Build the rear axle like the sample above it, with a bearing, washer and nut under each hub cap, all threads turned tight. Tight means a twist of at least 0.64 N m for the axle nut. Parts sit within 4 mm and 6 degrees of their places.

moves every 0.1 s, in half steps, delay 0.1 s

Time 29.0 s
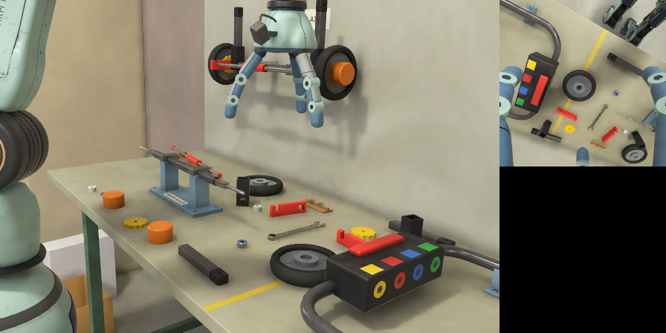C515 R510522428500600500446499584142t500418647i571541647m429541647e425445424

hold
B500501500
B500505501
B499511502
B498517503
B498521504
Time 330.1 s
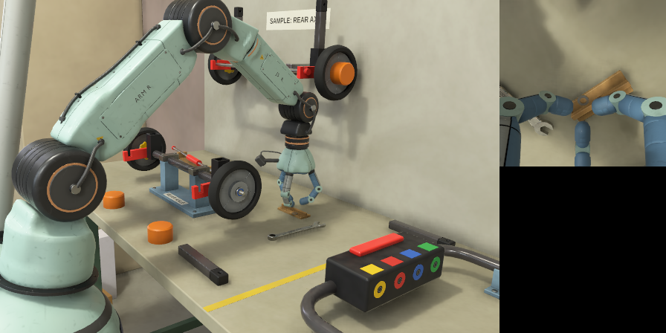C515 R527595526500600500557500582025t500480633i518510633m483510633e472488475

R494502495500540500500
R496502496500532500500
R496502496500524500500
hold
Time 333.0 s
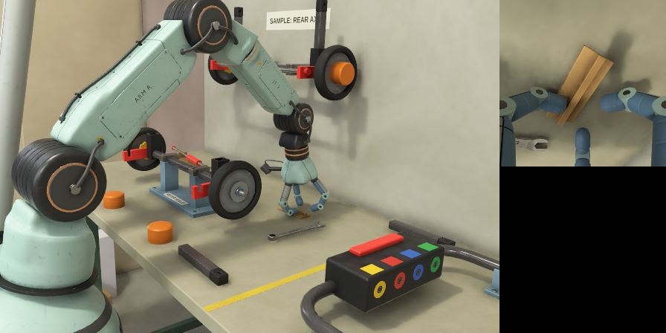C515 R534600531515598512578481560042t500472631i525515633m474515633e473489475

R491506495t500497503
R493506496
R493508496t500496503
R494510495
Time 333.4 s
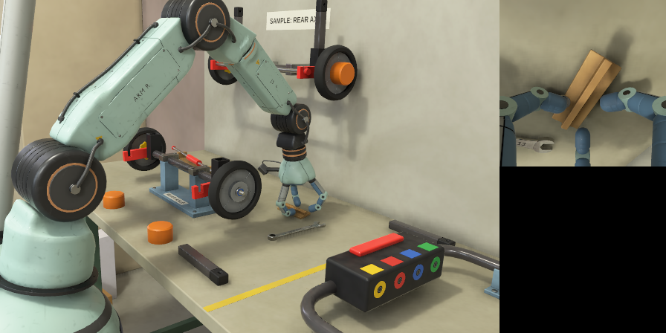C515 R532601530515598512578481560042t500472632i525515633m474515633e472488475

R493510493t500495503
R491510492
Rt500495503i501498499
Ri500497499m500496499
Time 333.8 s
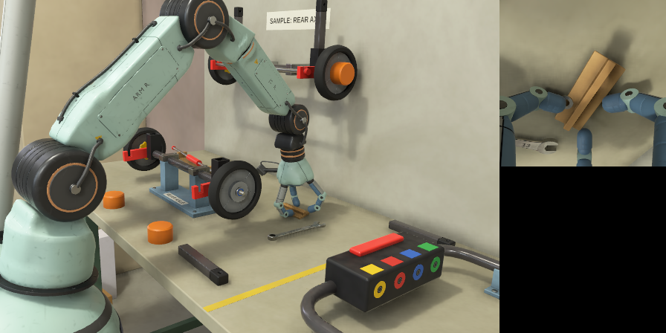C515 R531601528515598512578481560046t500469633i526517633m474517633e471487474

Rt500497502i500497499m500496499
Rt500499501
Rm501499500
R496502499t500500501i500499500m501500500
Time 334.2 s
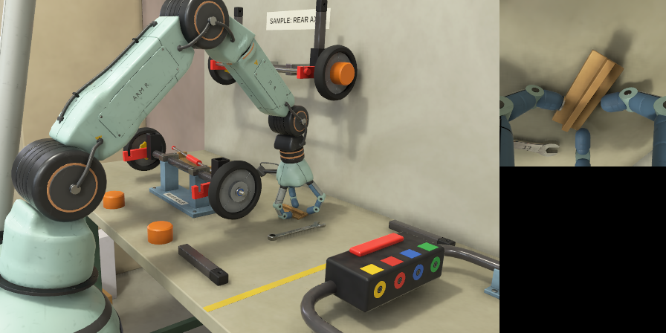C515 R531601528515598512578481560047t500467634i526515632m474515633e471487474

Ri500501500m500501500
R496502496
R496502496t500499500
Rm500499500
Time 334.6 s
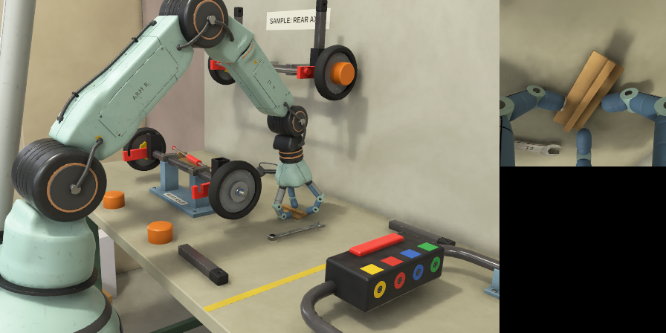C515 R530602528515598512578481560047t500468634i526517633m474517633e471486474

Ri500499500
Rt500499501
Rm500499500
Rt500496504i502501501m498500501
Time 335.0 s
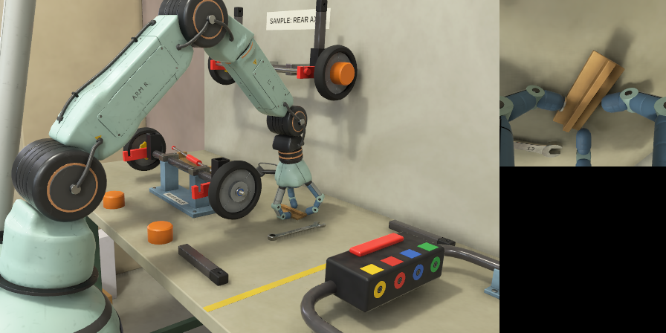C515 R530602528515598512578481560047t500468633i526516633m474516633e471486474

R499500499t500496503i503501501m497500501
hold
R499502499t500496502
R499500499m500501500
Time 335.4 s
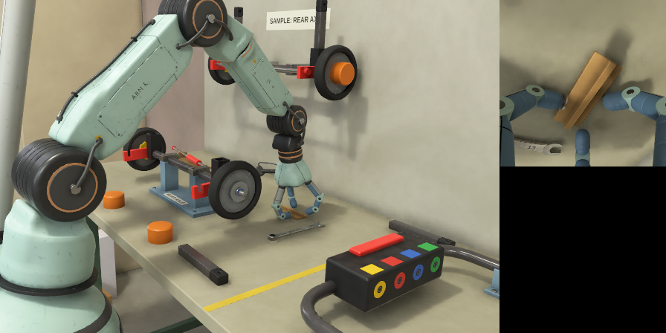C515 R530601528515598512578481560050t500467635i528517634m471516634e470486474

Rt500496500i500499500
Rt500497499
Rt500498498
Rt500500498
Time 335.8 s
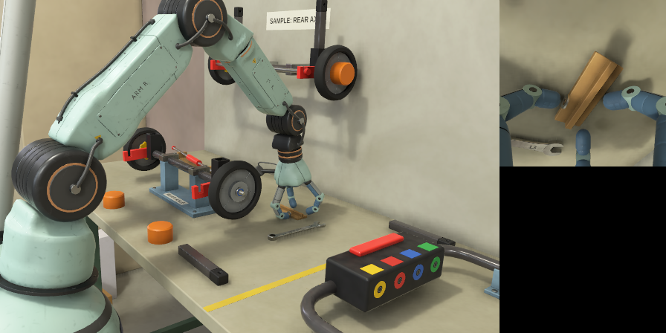C515 R529601527515598512578481560052t500464634i529516634m472517634e470486473

R500500500500502500500
R500496500500510503500t500502501i501501501m499500501
R500490500500520506500
R500484500502534507500
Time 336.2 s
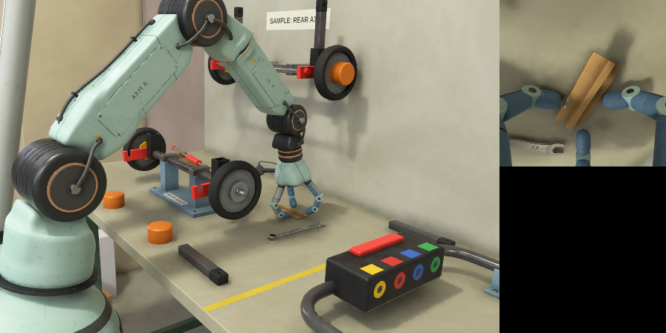C515 R529601527514598511581482555052t500465634i529517634m471517634e470486473

R499482499502542510500t500507498i494497498m505496498
R496484499501546511500t500513498i489494498m510494498
R494486497501548511500m510494498
R488492492499548510500i495497499m505497499
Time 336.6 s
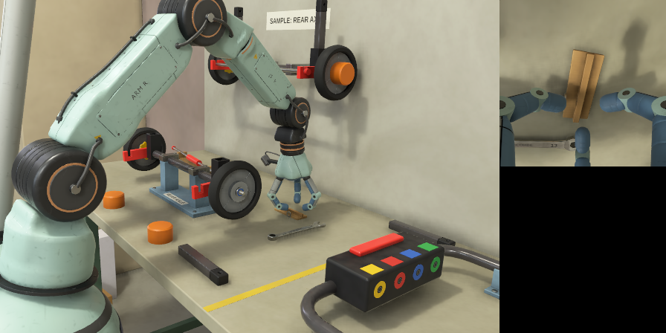C515 R529597527510599508596488526037t500474633i523514633m476513633e470486473

R485496489499548510500t500503499
R483498489498548509500t500504499i497498498m503498498
R483500489498548509500t500498500i501500500m501500500
R484500491498544509500t500499500i497498499m503498499
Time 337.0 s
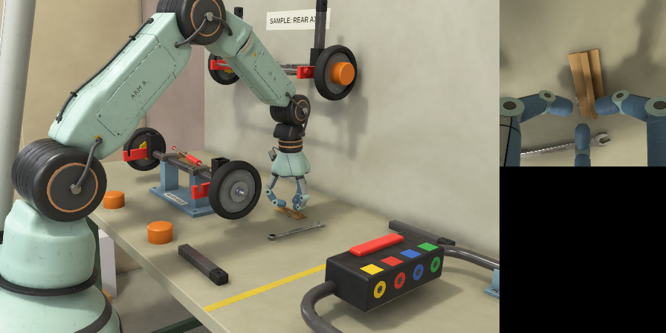C515 R525596525505600504599495490027t500480632i519511632m481511632e470485473

R484498491496542507500t500498501i501500501m499501501
R487498494497532506500t500502499i498499499m502499499
R491500495499522504500t500504498i497498498m504498498
R497500497499512501500i496498498
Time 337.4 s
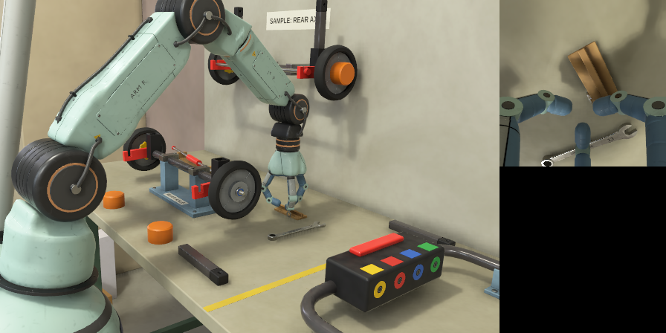C515 R522596523500600501592500461024t500480631i517510631m483510631e469485473

Rt500499501i501501501m499500501
Ri502501502
hold
hold
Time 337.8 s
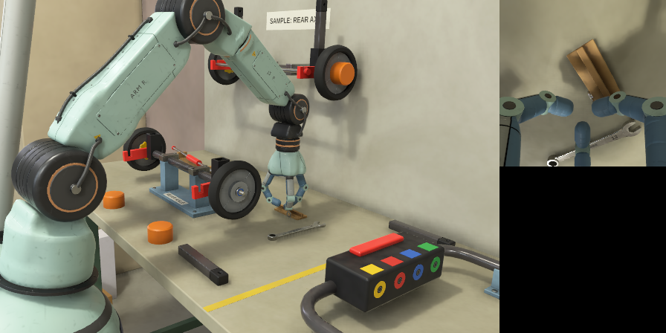C515 R522596523500600500591500460024t500479632i517510632m483510632e469485473

R501510501
R503520503
R503520503
R500516500
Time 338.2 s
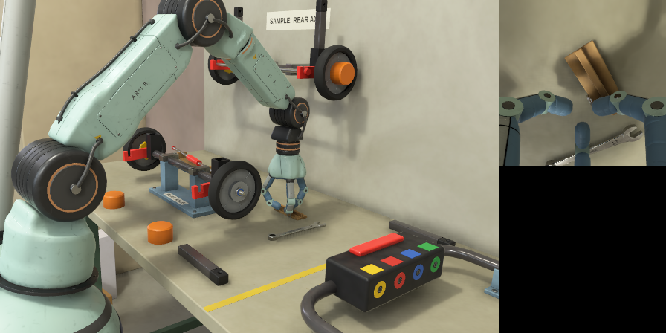C515 R522599523500600500591500460026t500479632i518510632m482510632e470486474

R497508497
R494502495
R493500496
R493500496
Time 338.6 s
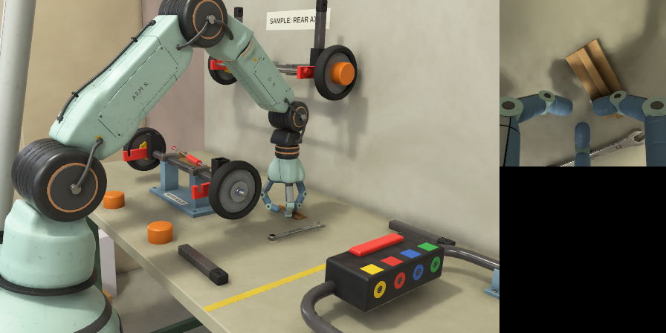C515 R521600522500600500591500460026t500479632i518510632m482510632e470486474

R494496495
R494492495
R497486497
R497480500
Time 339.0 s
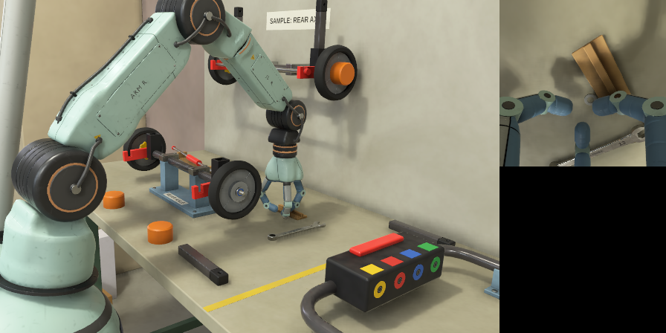C515 R520599521500600500592500460026t500479632i518510632m482510632e469485473

R500486500
R500496500
R500500500
hold
R501500501501500499500t500494500i505503500m495503500
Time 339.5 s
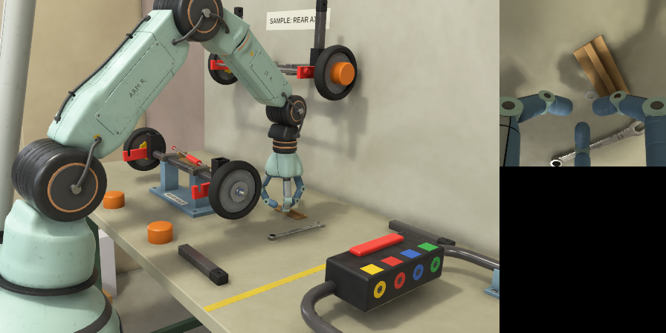C515 R520596521500600500592500460026t500479632i518510632m482510632e468484472

R508500512505500491500t500491500i508505500m492505500
R514500523513500482500
R520502532517500475500
R521502533520500472500
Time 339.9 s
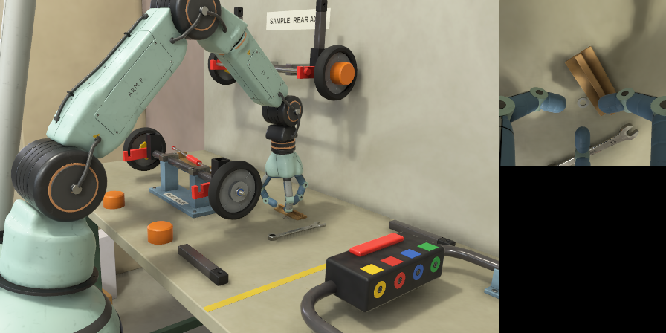C515 R522597525509599507591494459042t500471632i525514632m475514632e467483472

R515508525516498479500
R509514514511498488500
R508514510507500493500
R507512507
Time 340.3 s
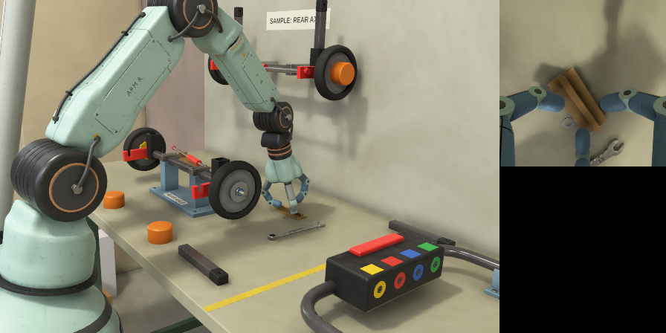C515 R526599530522596517590486459044t500470632i526515632m474515632e466482472

R513506509501500499500
R522502515503500497500
R529500521503500494500t500498501m501500500
R532500524t500501500i497498499m504498499
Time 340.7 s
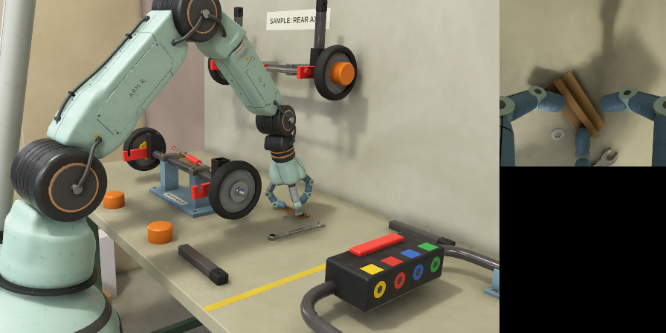C515 R530600533525595518590485459044t500470632i526515632m474515632e468484473

R535498524503500497500t500498500i500500501m500500501
R535498524504500496500t500501499i497498499m502499499
R535498524507500493500t500503498i496498498m503498498
R534500522507500490500t500501500i501501500m498501500
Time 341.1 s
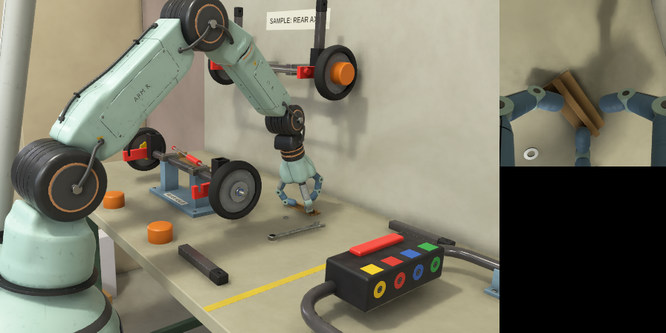C515 R537600539528594521589483458042t500469632i524514632m476514632e471488476

R534498522507500490500
R532498524505500491500
R526500519504500496500i502501501
R518500513503500497500m499501501
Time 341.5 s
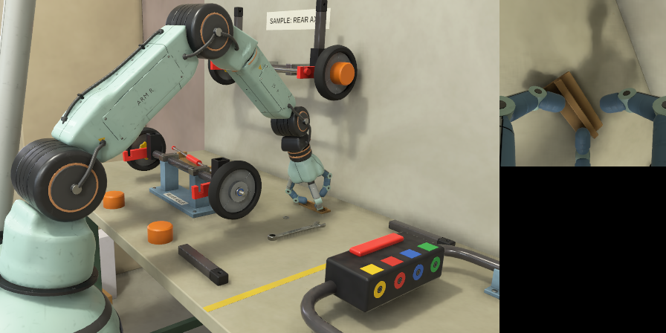C515 R545599544533591524588479457043t500470632i525515632m475515632e473491478

R510502507m499501501
hold
Rm498500502
hold
R497500497499500501500t500506500i496497500m503498501
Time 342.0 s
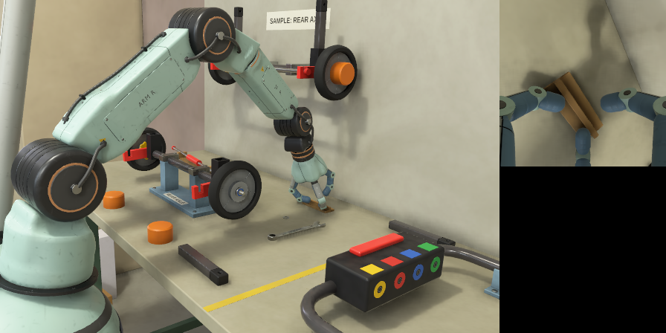C515 R547599545534591525588479457044t500470632i526515633m475515632e474493479

R485492489496500507500
R471484479491500513500i496497500m504497500
R462484468488500516500t500503500i496498500m505497500
R454492461485500519500t500499500i499499499m502499499
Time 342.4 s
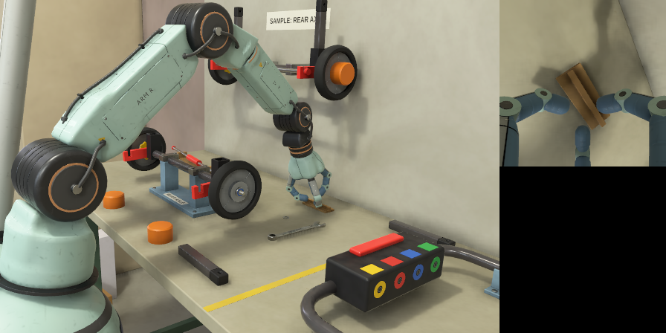C515 R542597541528594520589482458034t500476632i522512633m478513633e473491478

R453498457485500522500t500501499i496498498m504498498
R454500455485500522500t500499500i499500500m501499500
R451502453483500522500t500502499i496498499m504498499
R454504455483500522500t500500501i500500501m500500501
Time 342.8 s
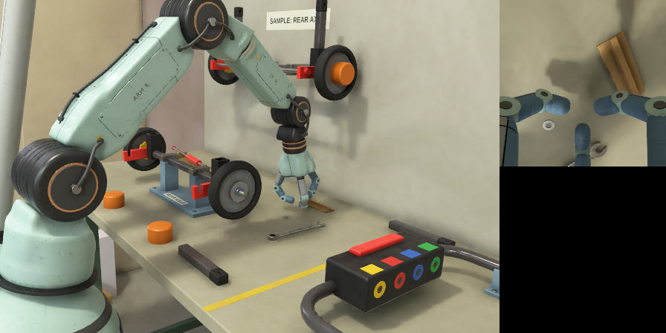C515 R531597531513599510591492460030t500476632i519511632m481511632e471487475

R460504461485500519500t500503499i497498498m503498498
R469502472489500515500t500501500i499500500m501500500
R482500484493500510500t500501501i501501501m499501501
R494500495t500500501
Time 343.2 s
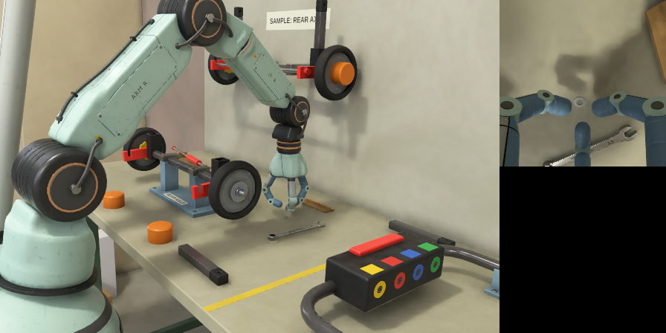C515 R523597523501600501592499460025t500478632i517510631m483510631e470486474

hold
hold
R500518500
R500534500
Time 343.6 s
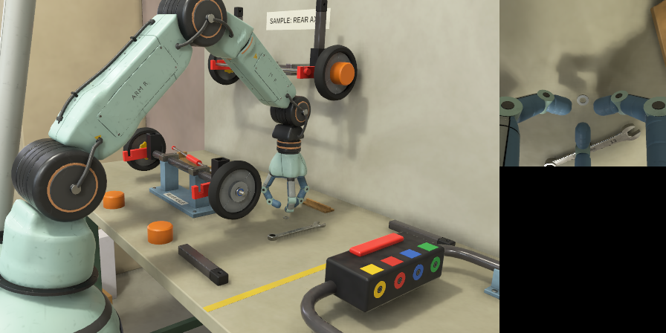C515 R522597523500600500592500460028t500478633i519511632m481511633e470486474

R501532501
R500520500
R500510500
hold
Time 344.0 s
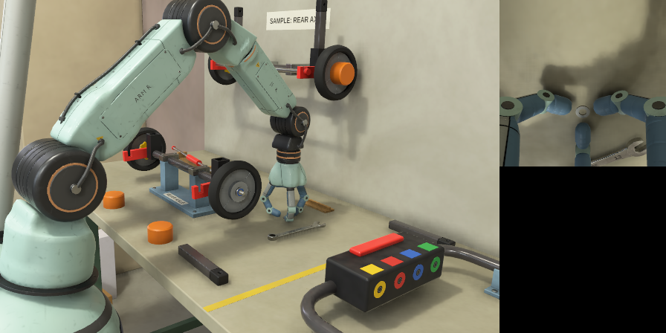C515 R522603523500600500592500460028t500478632i519511632m481511632e472488475

hold
Rt500505500i496497500m504497500
hold
Rt500505500
Rt500504500i496498500m504498500
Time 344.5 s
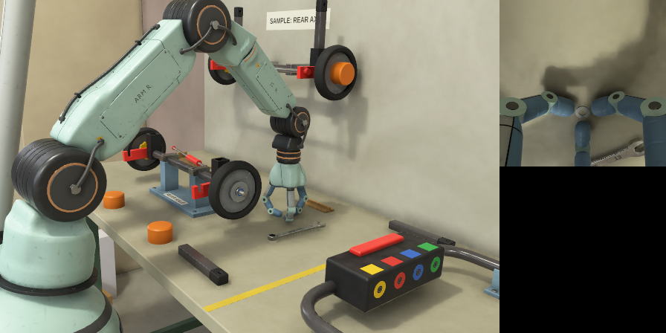C515 R522603523500600500592500460020t500482632i516509632m484509632e472488475

Ri496498500m504498500
Rt500503500i496498500
Rt500503500i496498500m504498500
Rt500504501i496498501m504498501
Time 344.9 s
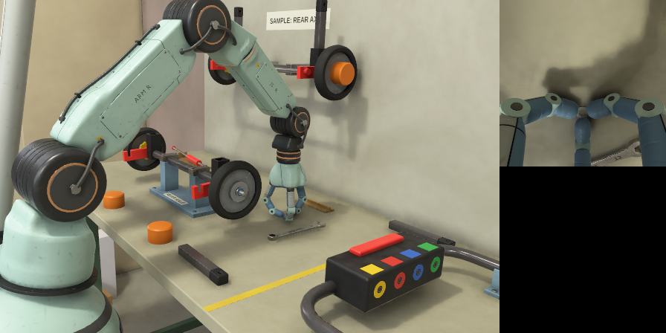C515 R522603523500600500592500460012t500486632i512507632m488507632e472489475

Rt500504501i496498501
Rt500501499i498499498m502499498
Rt500502496i496497495m504497495
hold
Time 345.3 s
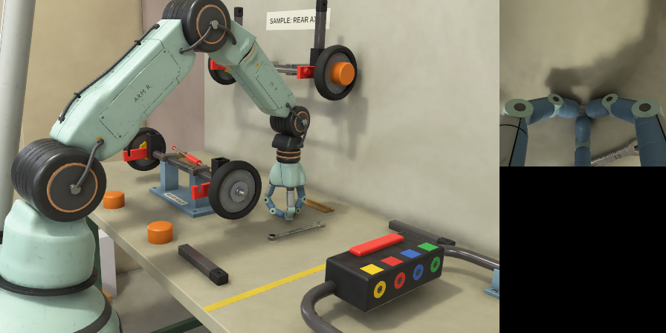C515 R522603523500600500592500460010t500487633i511506633m489506633e472488475

Rt500502498m504498497
Ri496498498
hold
hold
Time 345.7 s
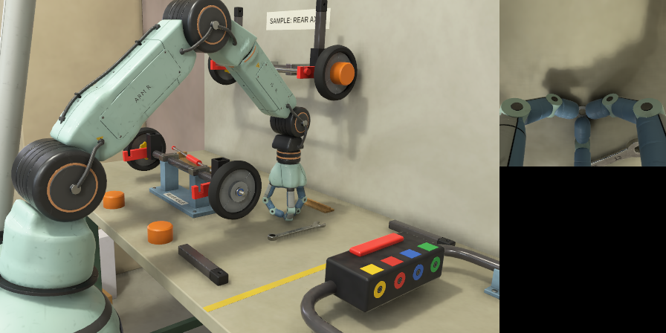C515 R522603523500600500592500460010t500486632i511506632m489506632e472489475

hold
hold
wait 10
R500494500
R500486500
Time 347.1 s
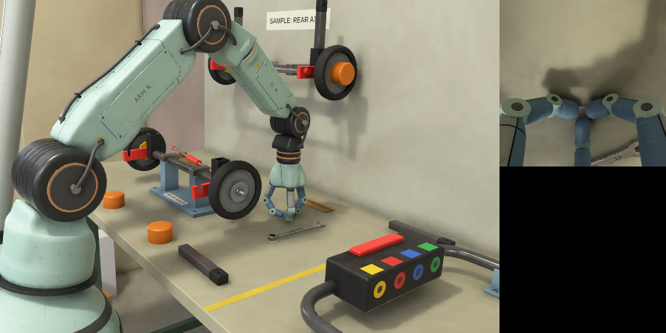C515 R522603523500600500592500460010t500486632i511506632m489506632e472488475

R500482500
R500482500
R500488500
hold
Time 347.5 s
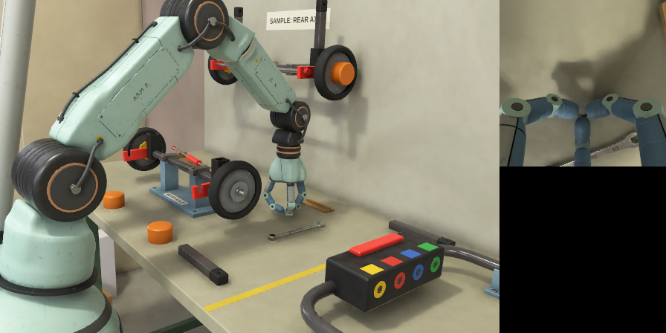C515 R522600523500600500592500460010t500486632i511506632m489506632e471487474

hold
hold
R504488493507498504500
R508476483515494511500
R514464467525488517500
